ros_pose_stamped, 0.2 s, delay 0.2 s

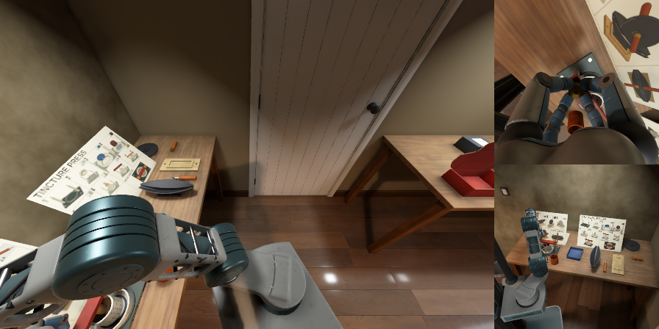R 150 534 144, 0 1 -100, 98 -21 0, 22, tips 0 -21 157, 20 0 157, 0 20 157, -21 0 157. Base. Camera 13 130 715, 63 -30 -72, -42 -91 0
pose: {position: {x: 0.1498, y: 0.5345, z: 0.1443}, orientation: {x: -0.777, y: -0.629, z: -0.004, w: 0.005}}
gripper: {position: 0.0217}
thumb: {thumb_x: 0.0000, thumb_y: -0.0207, thumb_z: 0.1566}
index: {index_x: 0.0198, index_y: 0.0000, index_z: 0.1570}
middle: {middle_x: 0.0000, middle_y: 0.0200, middle_z: 0.1567}
ring: {ring_x: -0.0209, ring_y: 0.0000, ring_z: 0.1566}
base: {forward: 0.0000, left: 0.0000, turn_left: 0.000}

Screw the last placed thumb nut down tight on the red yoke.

pose: {position: {x: 0.1496, y: 0.5335, z: 0.1462}, orientation: {x: -0.892, y: -0.452, z: 0.000, w: 0.005}}
gripper: {position: 0.0071}
thumb: {thumb_x: 0.0000, thumb_y: -0.0016, thumb_z: 0.1471}
index: {index_x: -0.0091, index_y: 0.0020, index_z: 0.1390}
middle: {middle_x: 0.0000, middle_y: -0.0074, middle_z: 0.1404}
ring: {ring_x: 0.0061, ring_y: 0.0020, ring_z: 0.1406}
